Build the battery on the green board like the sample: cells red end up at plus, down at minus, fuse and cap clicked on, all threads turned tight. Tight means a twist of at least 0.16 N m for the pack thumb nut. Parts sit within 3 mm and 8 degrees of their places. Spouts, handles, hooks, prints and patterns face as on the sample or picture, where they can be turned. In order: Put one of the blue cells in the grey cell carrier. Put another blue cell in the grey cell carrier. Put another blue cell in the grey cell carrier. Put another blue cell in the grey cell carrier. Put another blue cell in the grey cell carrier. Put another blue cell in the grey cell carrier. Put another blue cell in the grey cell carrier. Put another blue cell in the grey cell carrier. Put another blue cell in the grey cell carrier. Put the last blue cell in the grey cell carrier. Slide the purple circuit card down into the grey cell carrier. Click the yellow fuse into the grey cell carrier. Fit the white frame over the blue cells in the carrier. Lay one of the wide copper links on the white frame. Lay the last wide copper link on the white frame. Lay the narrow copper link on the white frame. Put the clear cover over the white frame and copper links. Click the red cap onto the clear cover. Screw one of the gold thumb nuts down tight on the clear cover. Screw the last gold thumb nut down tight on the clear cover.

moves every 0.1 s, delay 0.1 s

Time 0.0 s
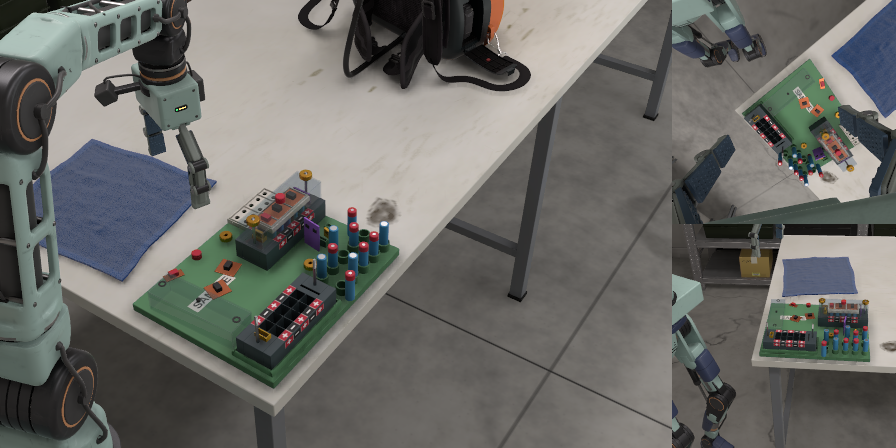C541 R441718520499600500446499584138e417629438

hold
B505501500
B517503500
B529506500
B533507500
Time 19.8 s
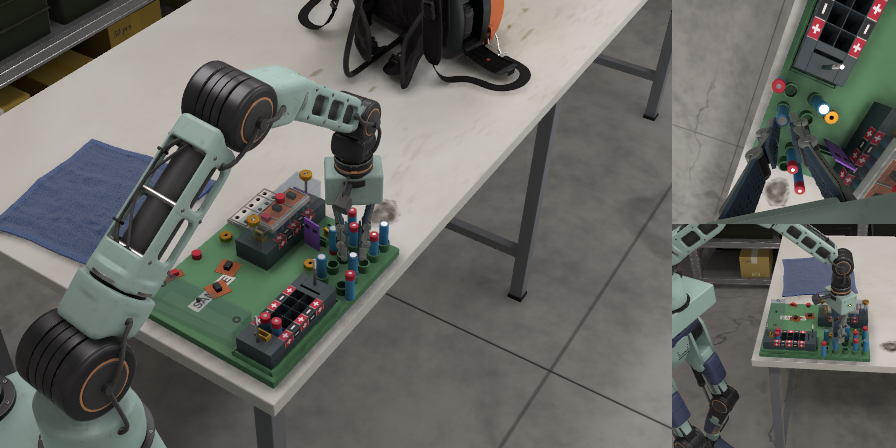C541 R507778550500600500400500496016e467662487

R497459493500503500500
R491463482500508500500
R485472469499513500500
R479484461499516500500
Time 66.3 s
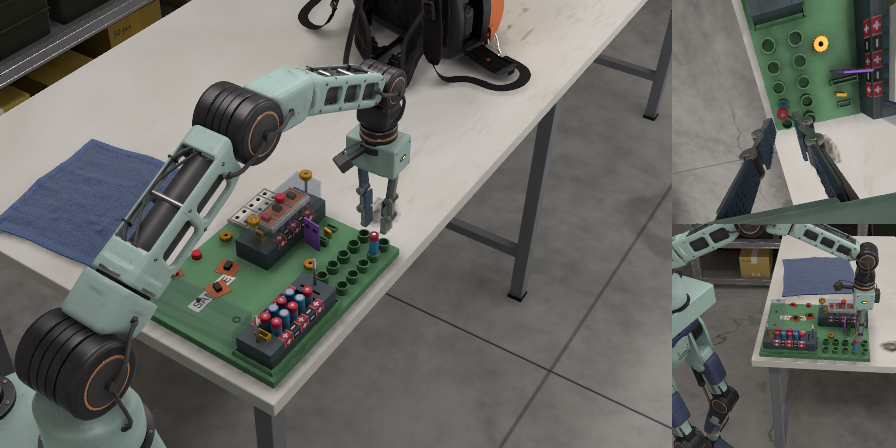C541 R517774564500600500416500554028e468676497

R500514501
R500515501
R500510500
hold
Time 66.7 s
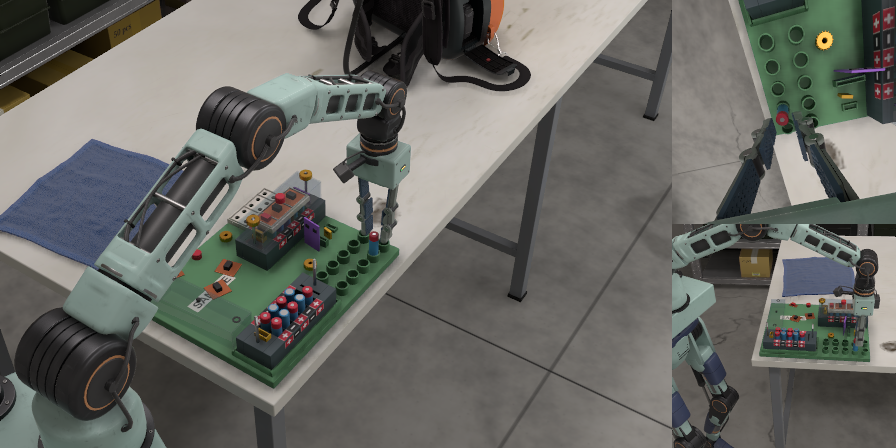C541 R518780564500600500416500554028e469679498

hold
R500499500500500500485
R500500500
hold
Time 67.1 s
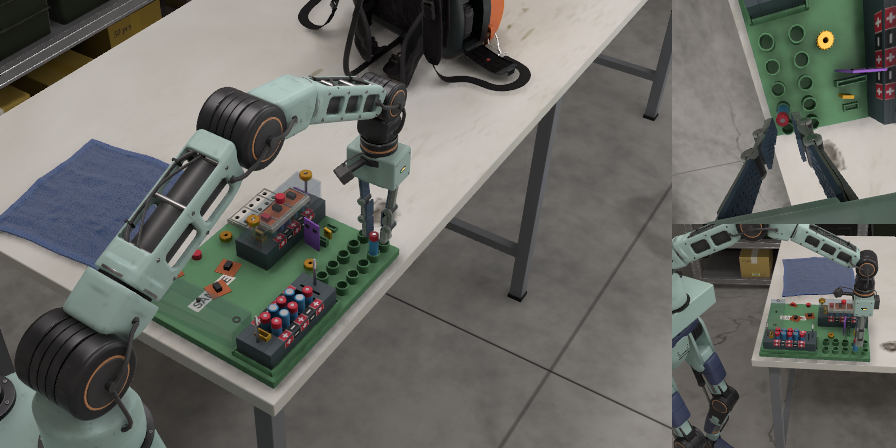C541 R518780564500600500416500554020e469679498

hold
hold
R500500500500500500495
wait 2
R500490500
R499479500
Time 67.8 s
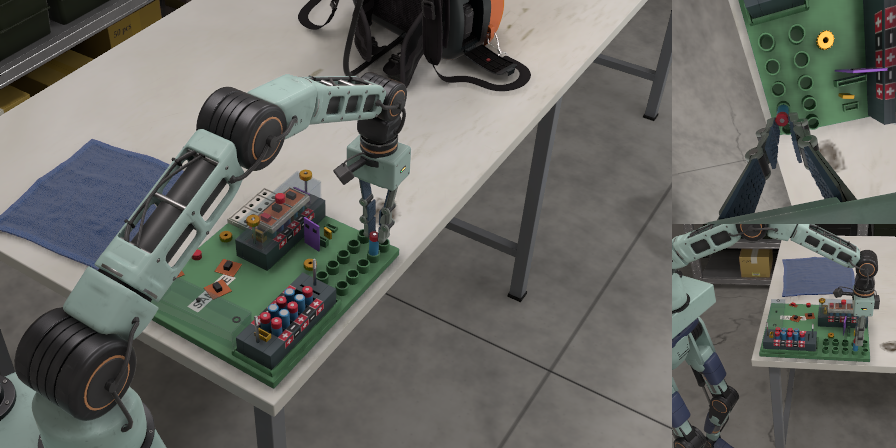C541 R518780564500600500416500554016e469679498

R495474497500497500500
R490475494500494500500
R482475488500489500500
R474475483499485501500
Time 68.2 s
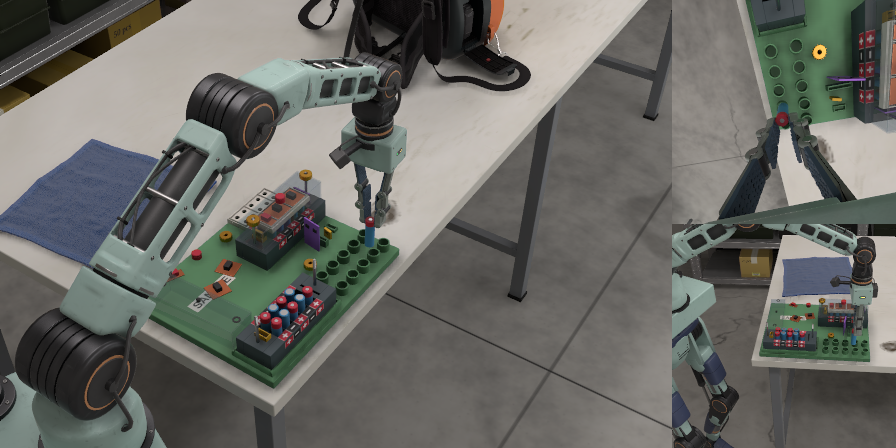C541 R515769562501600500413500549016e467672495

R471475479499483501500
R471476478499483500500
R473477477499483500500
R474478477499482501500
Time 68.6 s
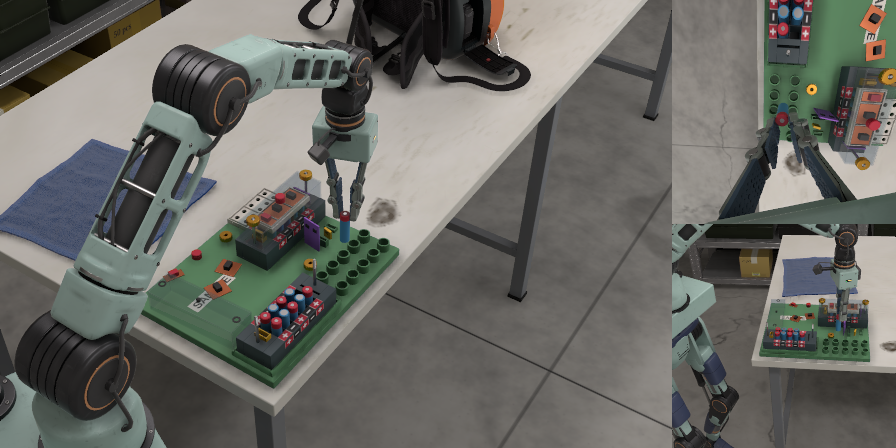C541 R502758553501600500403501525016e460656486

R475480476499483501500
R476482475499483501500
R477488474499483501500
R478497473499483501500
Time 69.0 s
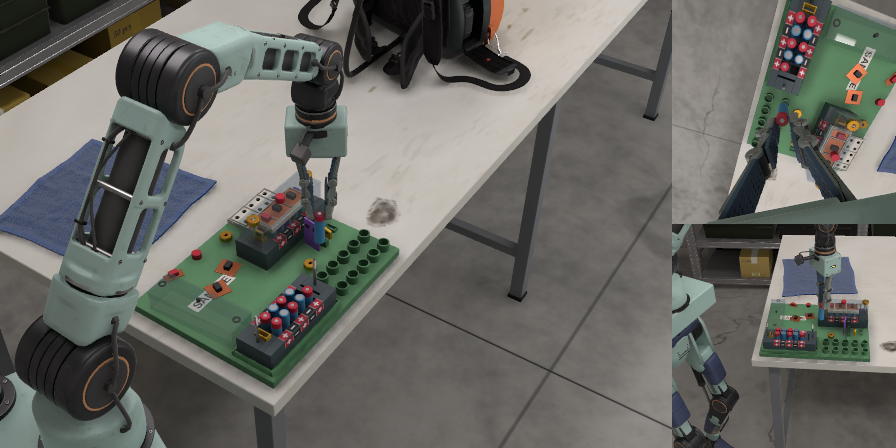C541 R491750542501600500400501498016e453644474

R480511474499484501500
R483523477500486500500
R489528485500491500500
R495525493500496501500
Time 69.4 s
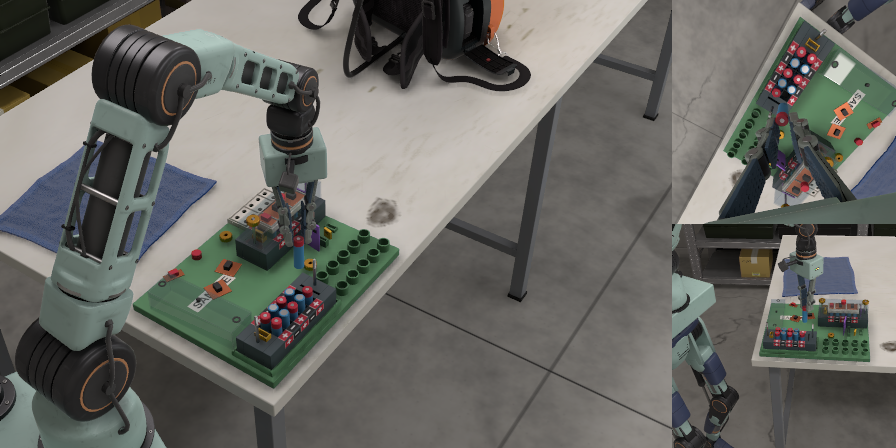C541 R483756532501600500403501476016e449639466

R499515498
R500506499500499500500
Re496500503
hold
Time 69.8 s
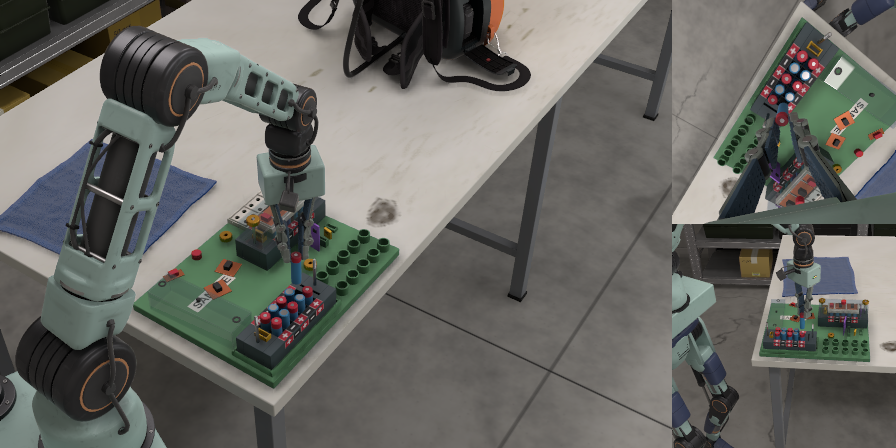C541 R482762530500600500404500473016e450640468

R500499501
R501502500
R500514501
R500527501
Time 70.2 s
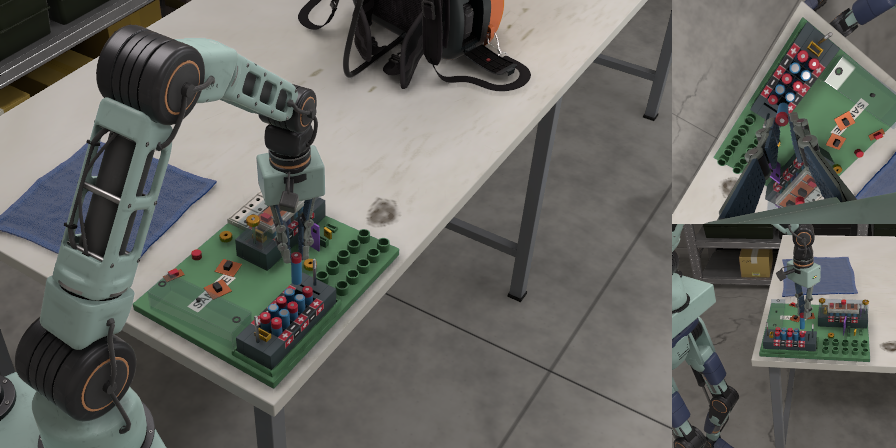C541 R482763531500600500404500473016e449640468

R500531501
R500528500
R500523499
R500518500500500500510
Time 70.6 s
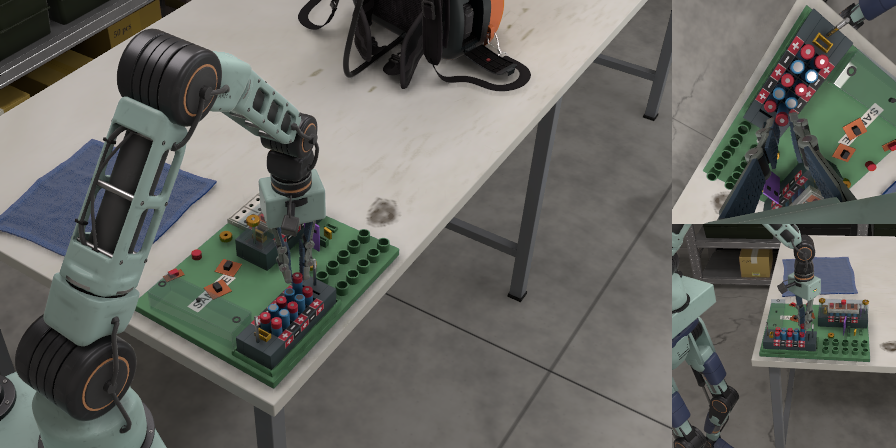C541 R482775531500600500404500473016e453644474

R500509500500500500504
R500503500
hold
hold
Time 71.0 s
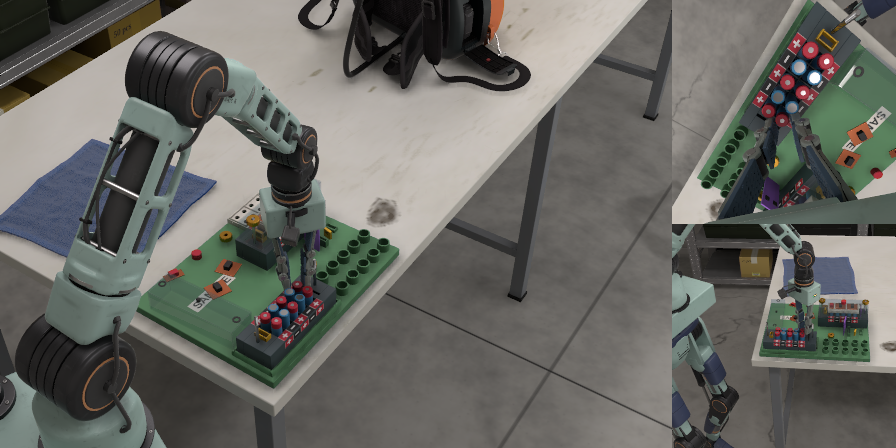C541 R482779531500600500404500473021e455646476

hold
hold
hold
R500498500
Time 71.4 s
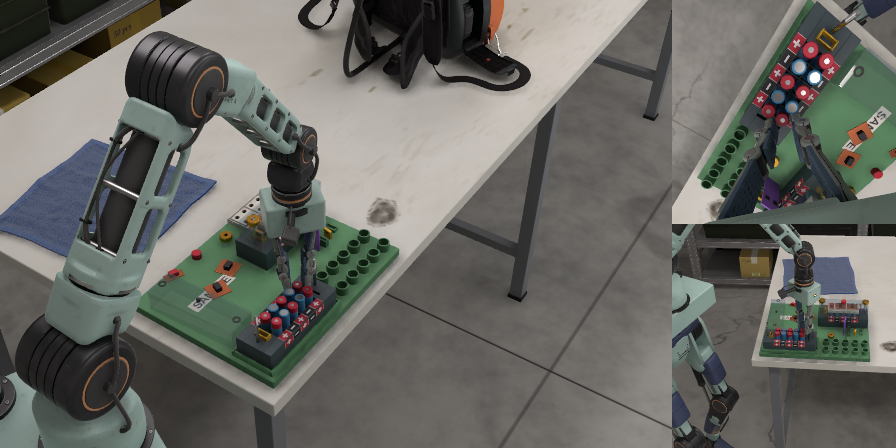C541 R482779531500600500404500473021e455646476

R500491500
R500485500500501500492
R499484501
R499487505500503500500
